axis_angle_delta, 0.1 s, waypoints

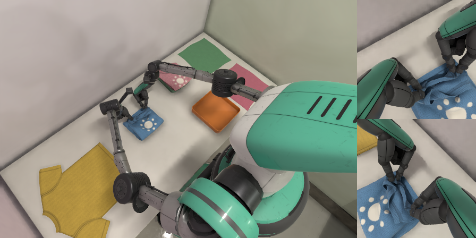R 574 -20 51, -55 20 -81, 73 60 -34, 0, tips 14 40 125, 17 51 126, 6 45 63, -10 43 56, -22 42 51. L 574 75 49, -44 -28 -85, -90 10 43, 0, tips 16 -37 125, 17 -51 126, 7 -45 63, -10 -43 56, -22 -42 51. Base. Camera 124 322 992, 26 -39 -88, -71 -69 10

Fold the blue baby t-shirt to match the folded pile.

right position: 0.0 0.0 0.0; rotation: 0.87 -0.49 0.01 0.4; thumb: 0.1 -1.0 -0.1; index: -0.2 1.3 0.0; middle: 0.0 -0.3 0.9; ring: 0.0 -0.4 0.7; little: 0.1 -0.2 0.7
left position: 0.0 0.1 0.1; thumb: -0.1 0.6 -0.1; index: -0.2 -1.3 0.0; middle: 0.0 0.3 0.9; ring: 0.0 0.3 0.7; little: 0.1 0.3 0.6
base: 0.0 0.0 0.0
